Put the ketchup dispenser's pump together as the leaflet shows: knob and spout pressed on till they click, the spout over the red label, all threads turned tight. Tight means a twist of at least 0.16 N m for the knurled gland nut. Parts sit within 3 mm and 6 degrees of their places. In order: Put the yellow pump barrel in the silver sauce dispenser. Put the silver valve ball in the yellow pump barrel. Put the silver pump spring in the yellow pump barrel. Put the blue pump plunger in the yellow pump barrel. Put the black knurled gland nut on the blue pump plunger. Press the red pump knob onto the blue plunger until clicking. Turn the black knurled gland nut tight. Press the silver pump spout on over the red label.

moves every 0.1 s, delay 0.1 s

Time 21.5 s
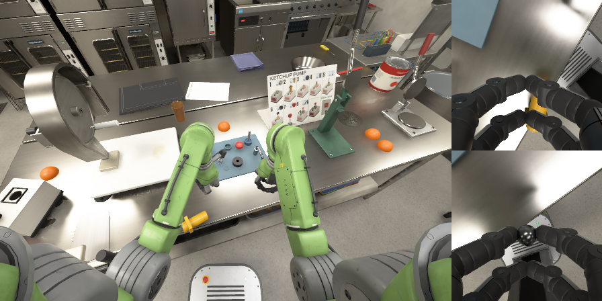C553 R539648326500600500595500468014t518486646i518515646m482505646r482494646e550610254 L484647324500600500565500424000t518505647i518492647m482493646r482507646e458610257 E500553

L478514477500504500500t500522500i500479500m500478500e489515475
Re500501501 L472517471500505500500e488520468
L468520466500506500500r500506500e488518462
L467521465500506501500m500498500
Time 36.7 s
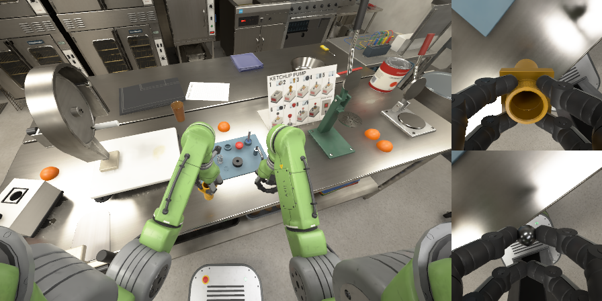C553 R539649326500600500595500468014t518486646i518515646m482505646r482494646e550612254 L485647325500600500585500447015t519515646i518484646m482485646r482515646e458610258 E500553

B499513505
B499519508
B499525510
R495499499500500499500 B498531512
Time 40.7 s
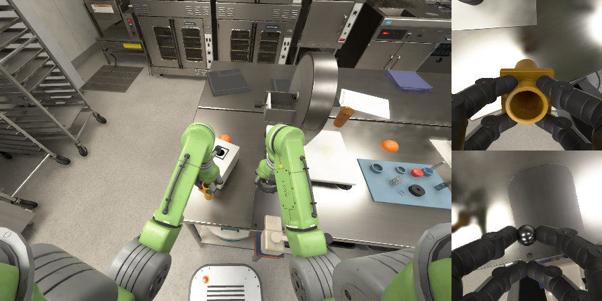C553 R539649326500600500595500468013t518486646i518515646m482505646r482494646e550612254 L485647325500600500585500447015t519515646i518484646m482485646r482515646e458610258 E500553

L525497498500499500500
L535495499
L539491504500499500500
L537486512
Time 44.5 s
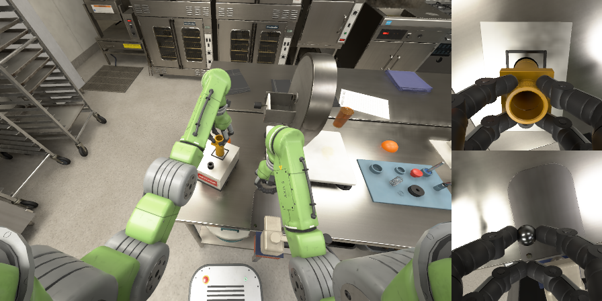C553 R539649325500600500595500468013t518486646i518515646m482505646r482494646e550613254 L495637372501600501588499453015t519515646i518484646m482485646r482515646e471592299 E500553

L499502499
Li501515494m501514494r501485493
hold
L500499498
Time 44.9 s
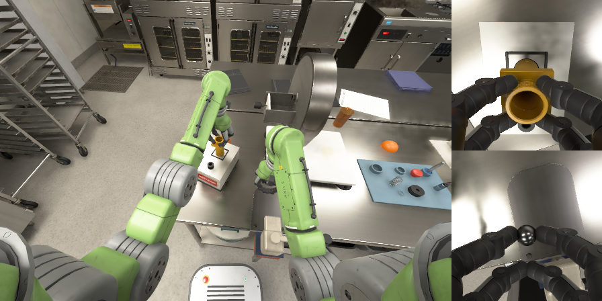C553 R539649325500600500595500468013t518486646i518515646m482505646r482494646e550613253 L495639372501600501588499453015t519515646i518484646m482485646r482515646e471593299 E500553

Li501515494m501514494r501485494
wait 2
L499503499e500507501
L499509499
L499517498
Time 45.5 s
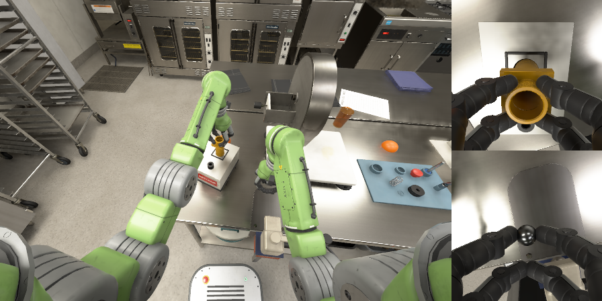C553 R539649325500600500595500468013t518486646i518515646m482505646r482494646e550613254 L495639372501600501588499453015t519515646i518484646m482485646r482515646e471594299 E500553

L499522499
L499525498
L499523498
L500518498
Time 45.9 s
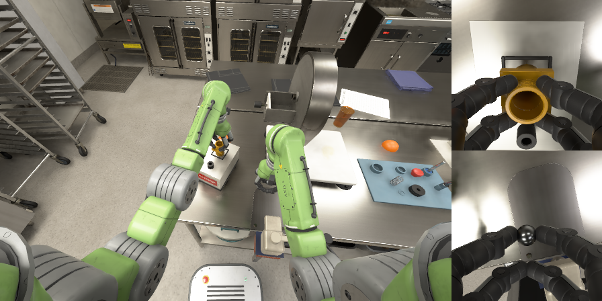C553 R539649325500600500595500468013t518486646i518515646m482505646r482494646e550612254 L495648372501600501588499453015t519515646i518484646m482485646r482515646e470599299 E500553

L500513499
L499509498
L499505498i501515494m501514494r501486494
hold
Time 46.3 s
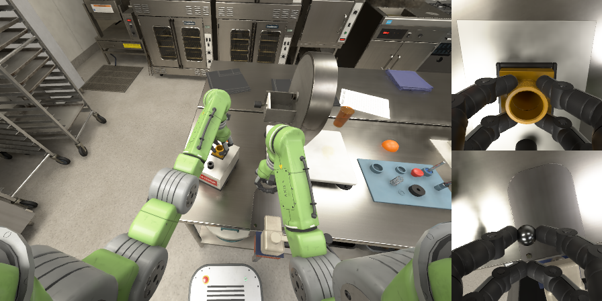C553 R539649325500600500595500468013t518486646i518515646m482505646r482494646e550612254 L495654372501600501588499453015t519515646i518484646m482485646r482515646e470602298 E500553

Li501515494m501514494r501485494
Li501515494m501514494r501485494
Li501515494m501514494r501485494
Lt499492497i501511496m501511496r501489496
Lt500497499i500504499m500504499r500496499
Lt500501500i500499500m500499500r500501500
Lt500501500i500499500m500499500r500501500
Lt500502500i500498500m500498500r500502500
Lt500502500i500498500m500498500r500502500
Lt500506500i500494500m500494500r500506500
Lt500512500i500489500m500488500r500511500
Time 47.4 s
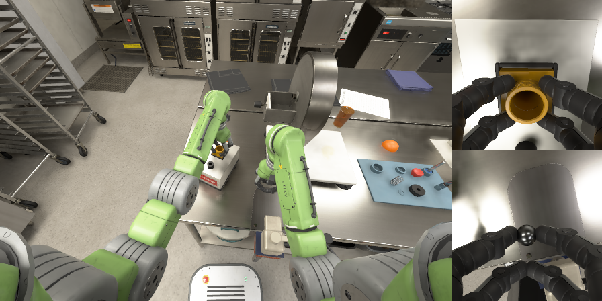C553 R539649325500600500595500468013t518486646i518515646m482505646r482494646e550612254 L495655372501600501588499453021t519518646i518481646m482483646r482517646e470602298 E500553

Lm500486500
Lt500505500i500491500m500487500
Lm500491500
Li500499500m500499500
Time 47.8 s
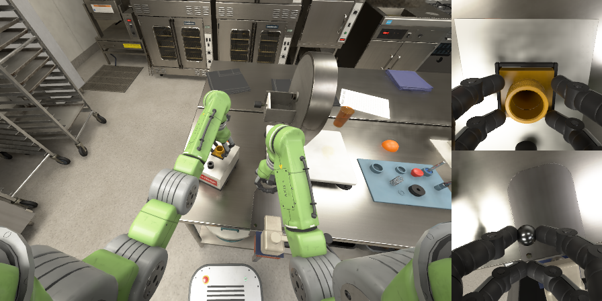C553 R539648325500600500595500468013t518486646i518515646m482505646r482494646e550612254 L495655372501600501588499453042t519529646i518471646m482470646r482527646e470602298 E500553

Li500502500m500504500
hold
hold
hold
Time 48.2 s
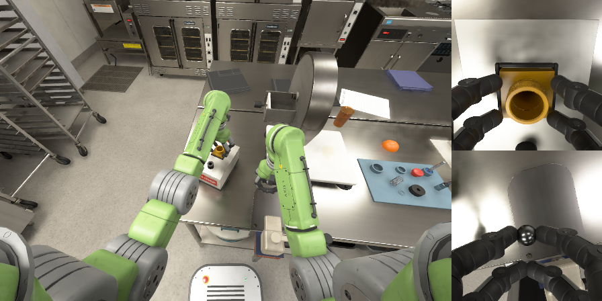C553 R539649325500600500595500468013t518486646i518515646m482505646r482494646e550612254 L495655372501600501588499453042t519528646i518471646m482470646r482528646e470602298 E500553

Li500501500
L499495499
L499490499
L498484496
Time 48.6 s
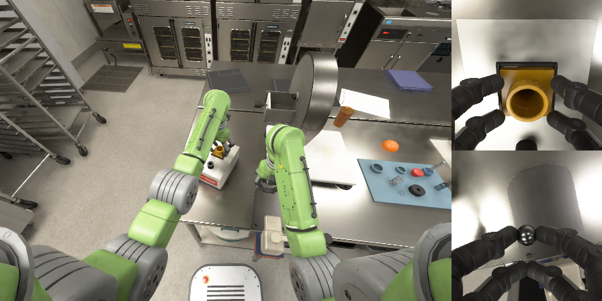C553 R539649325500600500595500468013t518486646i518515646m482505646r482494646e550612254 L494654372501600501588499453041t519528646i518472646m482472646r482528646e470602298 E500553

R499499499 L496480492
R495498503 L490482483
R489498508 L484487474
R480497516 L478495465e486510470
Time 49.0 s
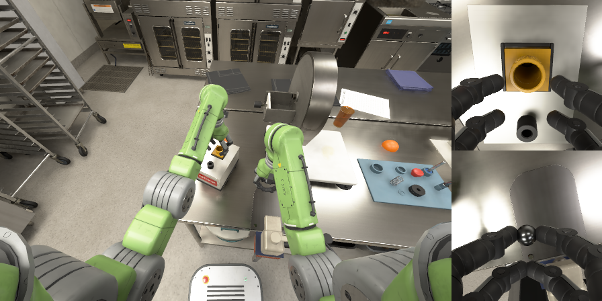C553 R538648327500600500595500467013t518486646i518515646m482505646r482494646e550612254 L492646367501600502588500453040t519528646i518472646m482472646r482528646e469600295 E500553

R472495524 L473502458e484514463
R465494530 L471505454e483512459
R461494535 L470506454498500501500e484509458
R459493537e480488540 L470506453e485512460
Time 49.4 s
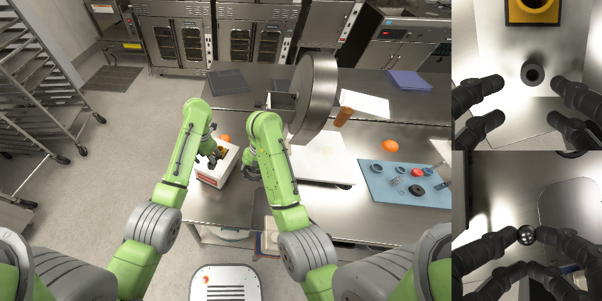C553 R525647338501600499595499468013t518486646i518515646m482505646r482494646e546611267 L481647349501600502588500453040t519528646i518472646m482472646r482528646e462605278 E500553

R459492537e479482538 L472504454e487514461
R459492537e477481538 L475502458498499501500e489509465
R460493536 L479502464
R463493533 L485501475498500501500
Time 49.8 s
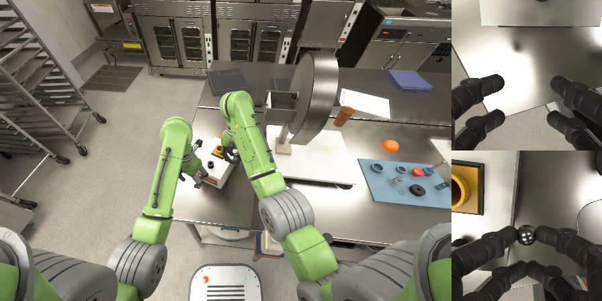C553 R508644355501600498595498468013t518486646i518515646m482505646r482494646e536603285 L469647330501600502588500453040t519528646i518472646m482472646r482528646e456611259 E500553

R467494530 L490501484
R476496523 L496500492
R485497514
R494498506 L501500498
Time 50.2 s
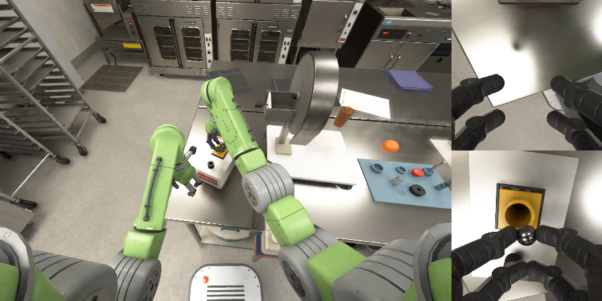C553 R495642366501600499595498468013t518486646i518515646m482505646r482494646e527597298 L466648325500600500588500453040t519528646i518472646m482472646r482528646e455610252 E500553

hold
R501499498
hold
hold
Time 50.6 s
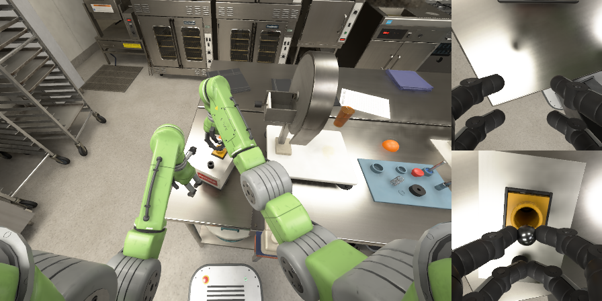C553 R494641368500600500595500467013t518486646i518515646m482505646r482494646e526597300 L466648324500600500588500453040t519528646i518472646m482472646r482528646e454610252 E500553

hold
L501500500
hold
R501499499 L501500499
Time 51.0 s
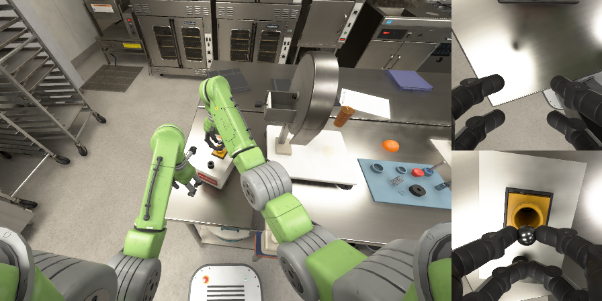C553 R494642368500600500595500468013t518486646i518515646m482505646r482494646e526597300 L466648325500600500588500453040t519528646i518472646m482472646r482528646e454610252 E500553

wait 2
R501502499
R501505499
R502509499
R502512499
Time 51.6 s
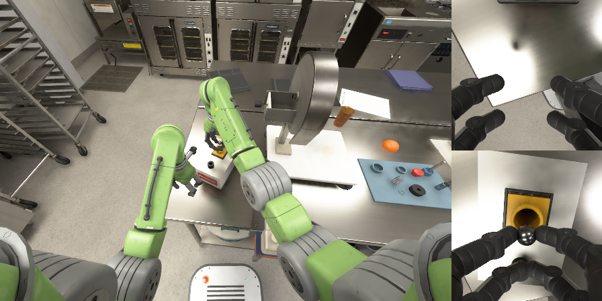C553 R494643368500600500595500468013t518486646i518515646m482505646r482494646e526597300 L466648325500600500588500453040t519528646i518472646m482472646r482528646e454610252 E500553

R501513499
R501511499
R501507498
R501504499
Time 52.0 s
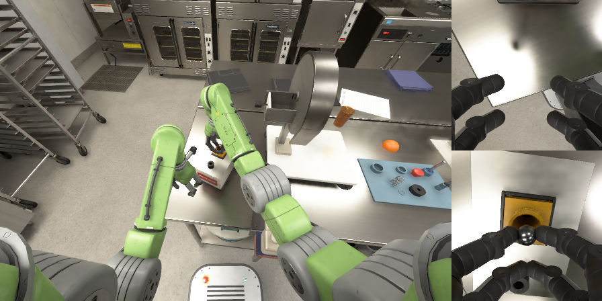C553 R494648368500600500595500468013t518486646i518515646m482505646r482494646e526601299 L466648325500600500588500453040t519528646i518472646m482472646r482528646e454610252 E500553

hold
hold
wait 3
R501499498
R501499497
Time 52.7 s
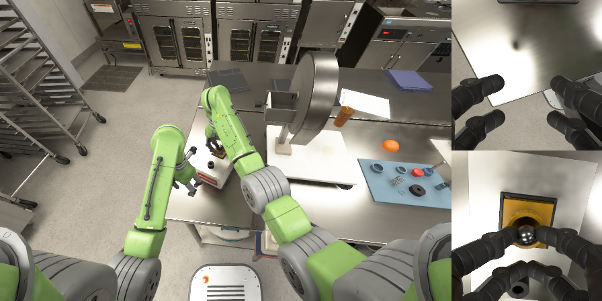C553 R494650368500600500595500468013t518486646i518515646m482505646r482494646e526601299 L466648325500600500588500453040t519528646i518472646m482472646r482528646e454610252 E500553

hold
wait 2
Rt500506498i500491497m500492497r500508497 Lt500499500i500502500m500501500r500499500
Rt500499500i500499500m500499500r500501500 Lt500495499i500507499m500507499r500493499
Ri500501500m500501500r500499500 Lt500499500i500501500m500501500r500499500
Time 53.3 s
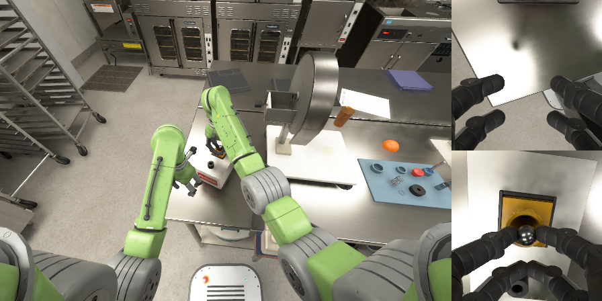C553 R494650368500600500595500468014t518485647i518515646m482506646r482494646e526602299 L466648325500600500588500453039t519528646i518473646m482472646r482528646e454610252 E500553

Rt500499500i500502500m500501500r500498500 Lt500495499i500507499m500507499r500493499
Rt500499499i500502499m500502499r500498499 Lt500502501i500497501m500498501r500503501
Rt500498499i500502499m500503499r500498499
Rt500493500i500507500m500512500r500488500 Lr500504501
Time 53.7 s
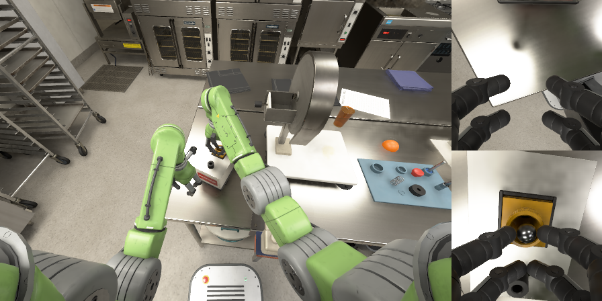C553 R494649368500600500595500468018t518483646i518517646m482508646r482492646e526602299 L466648325500600500588500453033t519525646i518476646m482476646r482524646e454610252 E500553

Rt500495501i500505501m500513501r500487501 Li500498500
Rt500498501i500503501
hold
Rt500501500i500499500r500498500
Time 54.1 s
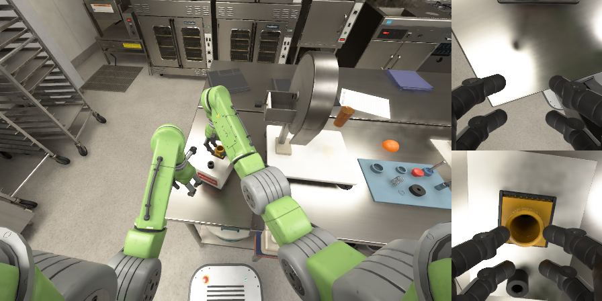C553 R494649368500600500595500468028t518478647i518522647m482520647r482480647e526602299 L466648325500600500588500453038t519527647i518473647m482474647r482527647e454610252 E500553

Rm500501500
Rm500501500
hold
R501497499
R501494499
R504491495
R510489490500501500500
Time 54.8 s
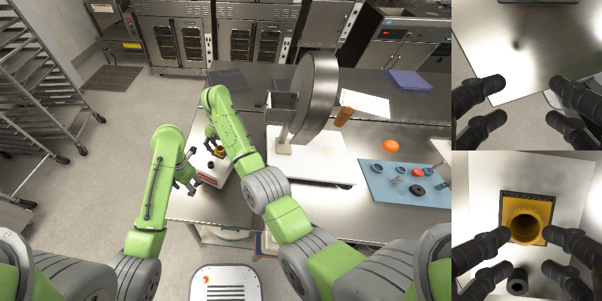C553 R494648368500600500595500468027t518479647i518522647m482521647r482479647e526601299 L466648325500600500588500453038t519527647i518473647m482474647r482527647e454610252 E500553

R517490482500502500500
R525494474500503500500e507501490 Le501507503
R532499468500503500500e520509471 L504499498
R536503464500503500500e523511465 L510500498500501500500
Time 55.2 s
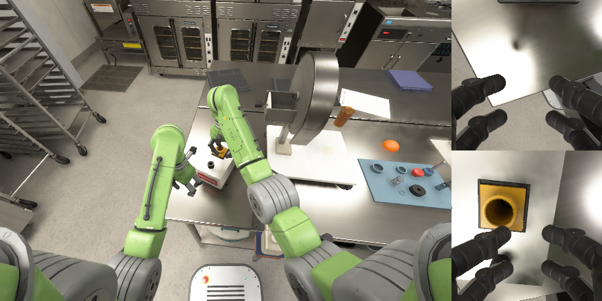C553 R501644361500600500594500465027t518479647i518522647m482522647r482479647e531602292 L466648324500600500588500453038t519527647i518473647m482474647r482527647e455611253 E500553

R538504463499504500500 L519500496500502500500
R538506462499504499500 L530500494500503500500
R538506462499504499500 L536501493500504500500
R537506463498504499500e518508464 L538501493501504500500
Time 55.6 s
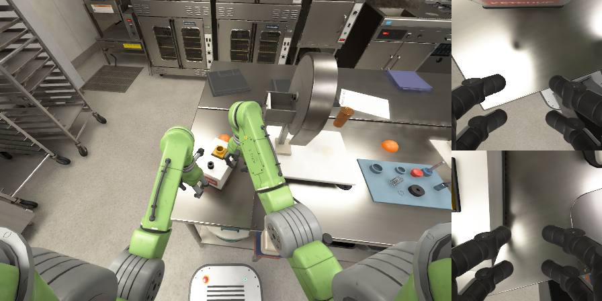C553 R517647346499600501592501460027t518479647i518522647m482522647r482479647e541608275 L474649324500600499587500451038t519527647i518473647m482474647r482527647e455612253 E500553

R537506463498503499500e516510465 L532500494501504500500
R537506463499503499500e514510463 L522500496e503499502
R534505465499504499500e511506465 L512500498500501499500
R529504469e508502470
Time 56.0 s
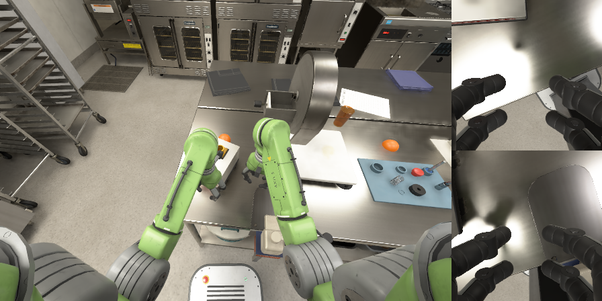C553 R533648330499600501589501455027t518479647i518522647m482522647r482479647e549612258 L487649322499600500584501446038t519527647i518473647m482474647r482527647e457610255 E500553

R522503476498502499500
R515503484
R508502491499501499500 L499500499
R503501496
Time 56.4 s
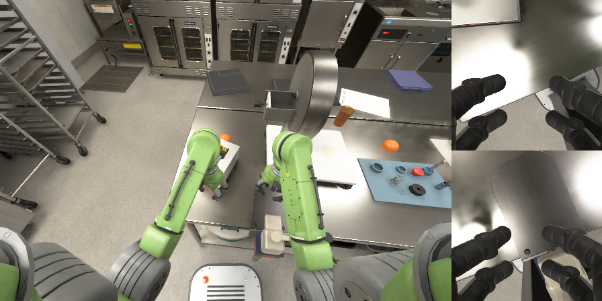C553 R543649320500600500588500452027t518479647i518522647m482522647r482479647e551613248 L488649322500600500584500446038t519527647i518473647m482474647r482527647e458610256 E500553

hold
R500500499500500500500
hold
hold
hold
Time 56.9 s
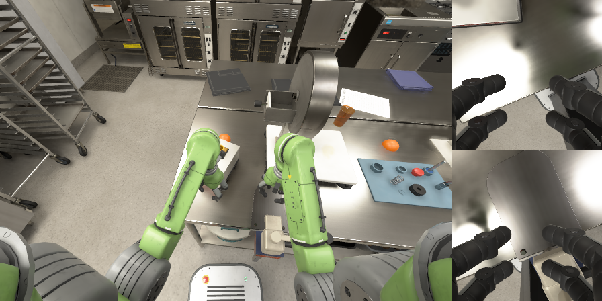C553 R544650319500600500588500452027t518479647i518522647m482522647r482479647e551613247 L488649322500600500584500446038t519527647i518473647m482474647r482527647e458610255 E500553

hold
hold
R499500499 L500499499
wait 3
B500499500
B500495499
B499489498
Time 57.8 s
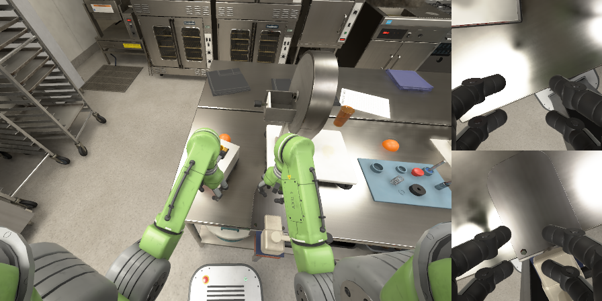C553 R544650319500600500588500452027t518479647i518522647m482522647r482479647e551613247 L488649322500600500584500446038t519527647i518473647m482474647r482527647e458610255 E500553

B499483497
L503499498 B499478496
B499473495
B498468494
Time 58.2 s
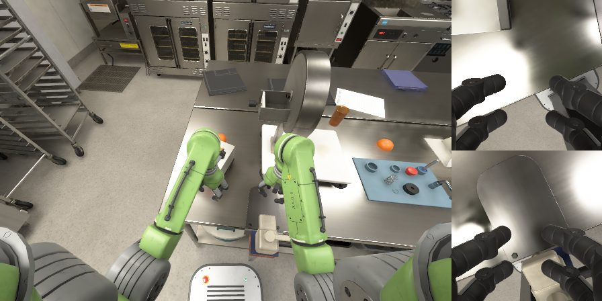C553 R545650319500600500588500452027t518479647i518522647m482522647r482479647e553613247 L489648322500600500584500446038t519527647i518473647m482474647r482527647e459610255 E500553

B497463494
B497459493
B497454492
B497450491
